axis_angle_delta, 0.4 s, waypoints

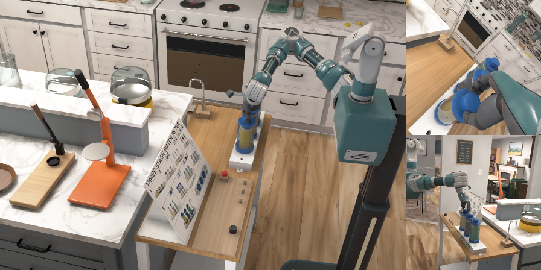R 431 -236 1077, 0 0 -100, 13 -99 0, 36, tips 15 21 125, 24 72 126, 6 72 126, -10 42 56, -22 41 51. Base. Camera 416 1377 2185, 10 -79 -60, -99 -14 2

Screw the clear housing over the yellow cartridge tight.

position: 0.2 0.1 0.0; rotation: 0.00 0.01 1.00 26.8; gripper: 4.3; thumb: 0.0 -0.4 0.0; index: 0.0 0.4 0.0; middle: 0.0 0.5 0.0; ring: 0.0 0.0 0.0; little: 0.1 -0.1 0.1
base: 0.0 0.0 0.0
